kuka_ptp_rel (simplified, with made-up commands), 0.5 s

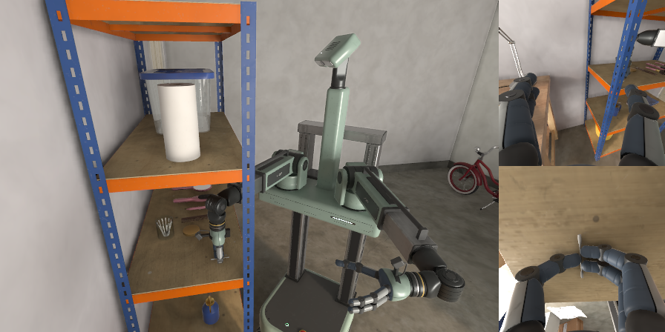R joints 2 91 118 0 -91 132, 587 -192 0, 0 0 -100, -71 -71 0, 0, tips 0 -10 130, 12 7 131, -12 7 131. L joints 36 86 141 85 -97 -7, 621 283 182, 48 -88 -7, -88 -48 -4, 126, tips 0 75 145, 12 -74 147, -12 -74 147. Torso joints 678. Camera 1206 369 733, -77 -52 -38, -56 83 0

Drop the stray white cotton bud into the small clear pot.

R: PTP_REL {A1 0.30, A2 1.60, A3 -3.3, A4 -0.32, A5 -0.75, A6 -0.56}
R: SET_thumb({thumb_x 0.0, thumb_y 2.8, thumb_z -0.6})
R: SET_index({index_x 0.0, index_y -1.9, index_z 0.0})
R: SET_middle({middle_x 0.0, middle_y -1.9, middle_z 0.0})
